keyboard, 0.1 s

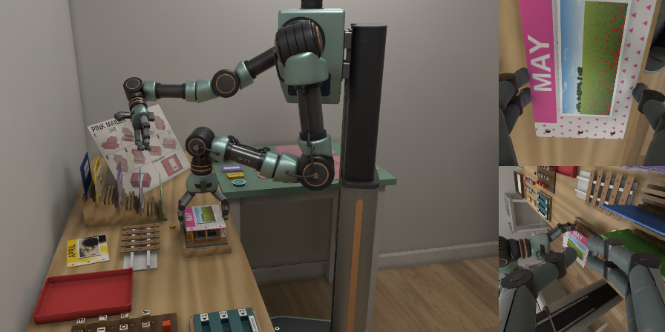R -334 424 1431, 27 60 -75, -34 79 51, 10, tips 0 -14 146, 12 13 147, -12 13 146. L -136 586 1225, -1 100 8, 98 0 19, 105, tips 0 63 146, 12 -60 147, -12 -60 147. Base. Camera 668, 0 33 94, 100 1 0

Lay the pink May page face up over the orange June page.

R> x1 L> f2 x15
